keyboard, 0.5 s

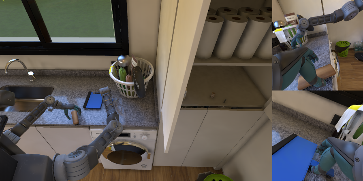R -308 1067 1001, -23 97 4, 6 -3 100, 51, tips 15 14 124, 21 80 126, 4 80 125, -12 81 122. L -513 1054 784, 29 92 -26, -91 18 -38, 71, tips 15 -4 124, 21 -90 125, 4 -90 125, -12 -91 122. Base. Camera 1112, -1 70 71, 100 1 0

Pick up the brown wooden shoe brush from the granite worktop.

R> d9 f3 s4 x1
